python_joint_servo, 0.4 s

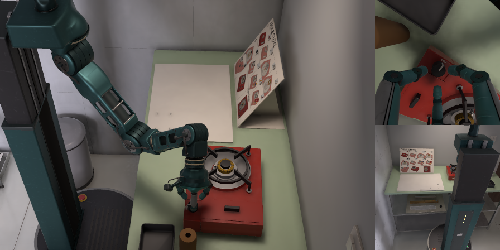R joints 30 37 93 -34 -103 -137, 475 -301 123, 0 0 -100, -2 100 0, 45, tips 0 -31 152, 27 16 152, -26 15 152. Torso joints 632. Base. Camera 474 -1227 1370, -2 71 -70, 100 3 1
arm.servo_j([0.528, 0.643, 1.615, -0.601, -1.804, -2.396])
arm.gripper.move(0.045)
arm.move_thumb(0.000, -0.031, 0.152)
arm.move_index(0.027, 0.016, 0.152)
arm.move_middle(-0.026, 0.015, 0.152)
torso.move(0.632)
base.move(0.000, 0.000, 0.000)

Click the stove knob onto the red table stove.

arm.servo_j([0.521, 0.646, 1.756, -0.625, -1.877, -2.449])
arm.gripper.move(0.064)
arm.move_thumb(0.000, -0.043, 0.152)
arm.move_index(0.037, 0.022, 0.153)
arm.move_middle(-0.036, 0.021, 0.152)
